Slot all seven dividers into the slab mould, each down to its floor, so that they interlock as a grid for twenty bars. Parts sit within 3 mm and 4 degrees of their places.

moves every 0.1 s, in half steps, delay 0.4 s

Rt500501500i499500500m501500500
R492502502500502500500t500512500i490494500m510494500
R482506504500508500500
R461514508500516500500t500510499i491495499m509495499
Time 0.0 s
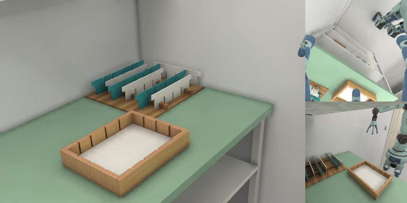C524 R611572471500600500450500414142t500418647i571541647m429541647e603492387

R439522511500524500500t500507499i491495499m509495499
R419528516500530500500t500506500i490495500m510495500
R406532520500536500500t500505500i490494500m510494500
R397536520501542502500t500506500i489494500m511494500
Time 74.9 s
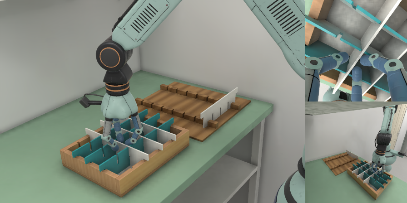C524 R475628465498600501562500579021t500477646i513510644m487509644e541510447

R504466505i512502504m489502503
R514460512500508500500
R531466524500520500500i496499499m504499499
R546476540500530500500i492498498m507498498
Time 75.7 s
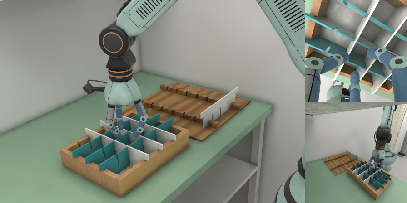C524 R479619467498600502568500573040t500477647i528513649m473513648e547505447

R583498568499552498500
R580500567499550498500
R581500568501550497500
R581498568501550497500
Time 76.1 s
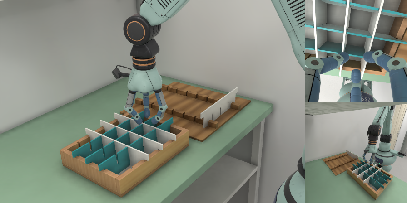C524 R495617480499600501588501547030t500477647i520512647m480512647e557501450

R581498568499552498500
R581500568499552498500
R581500568501550497500
R577502563501548497500
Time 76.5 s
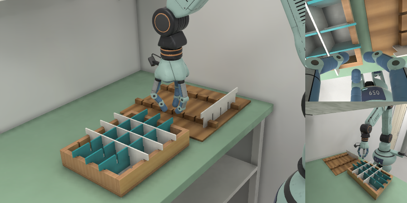C524 R513617495499600501600500509030t500477647i520511647m480512647e564499452

R572508561499546498500
R561514554499538498500
R547520542502530499500
R532518528502520499500
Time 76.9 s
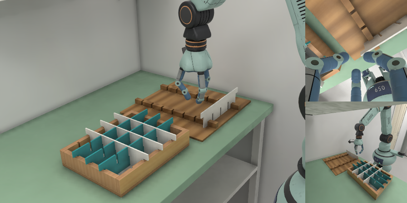C524 R531616510500600500595500470030t500477647i520511647m480512647e569498456

R520514517501512497500
R511508509501506497500
hold
R500500500500500500500
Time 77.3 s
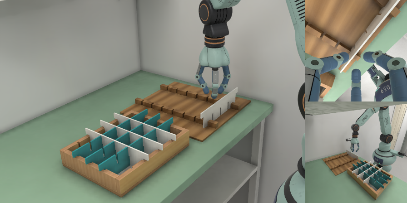C524 R545619521500600499582500443030t500477647i520511647m480512647e571500462

hold
hold
R499520498t500505500i495497500m504498500
R499536498503500501500
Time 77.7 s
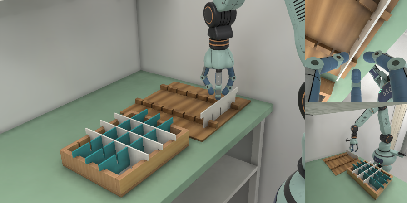C524 R548621523501600500579499438030t500477647i520511647m480512647e571501464

R499536498t500505500i495497500m504497500
R500530500t500505500i495497500m504497500
R500520500t500505500i495497500m504497500
R500510500t500505500i495497500m505498500
Rt500505500i495497500m505498500
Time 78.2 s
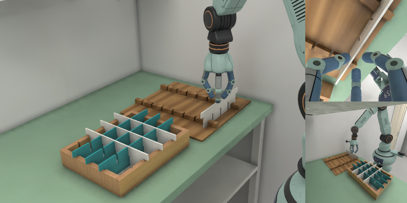C524 R548625523500600500579500438024t500481647i517510647m482510647e570502466

R502502499t500505500i495497500m505498500
Rt500500499i494497500m505497500
Ri494496499m505497500
Rt500508496i492494494m507495495
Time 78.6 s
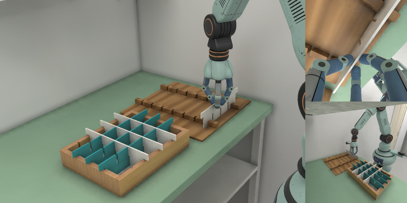C524 R548630523500600501579500438012t500487647i512507647m487507647e569503468

Rt500520490i480487483m519488485
Rt500529482i470482470m529483472
R498500501t500529481i469480469m530482471
R496500501
